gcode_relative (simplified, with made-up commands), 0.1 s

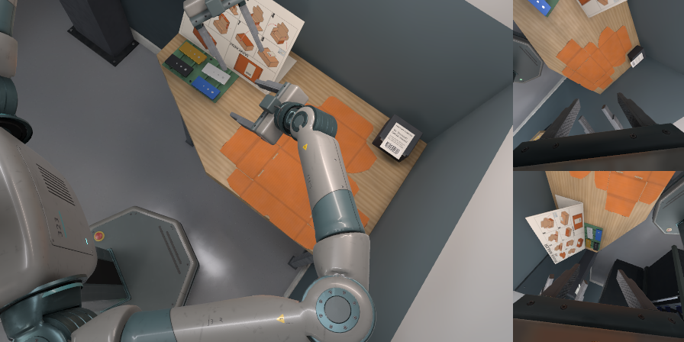R 583 98 1268, -14 71 -69, -87 -43 -26, 90. L 614 204 1296, 22 -62 -76, 94 -8 34, 90. Base. Camera 344 -270 2099, 20 23 -95, 89 -45 8

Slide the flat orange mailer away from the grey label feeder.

T1 G91 G1 X0.6 Y9.3 Z-24.5 A3.7 B3.7 C-6.0 S90.0
T2 G91 G1 X9.6 Y-5.2 Z-11.2 A-3.9 B2.9 C5.8 S90.0
